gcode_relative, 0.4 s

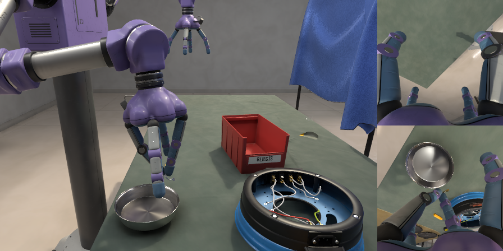R 512 -524 877, 16 -11 -98, 98 16 14, 0, tips 0 -8 182, 121 0 174, 0 6 182, -121 0 174. L 444 406 1091, 0 0 -100, 0 -100 0, 195, tips 0 110 179, 110 0 179, 0 -110 179, -110 0 179. Camera 632 -1030 1152, -12 94 -32, 99 13 0

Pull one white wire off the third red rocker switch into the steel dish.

T1 G91 G1 X-40.7 Y-8.5 Z-31.9 A0.9 B0.2 C-1.2 S0.2
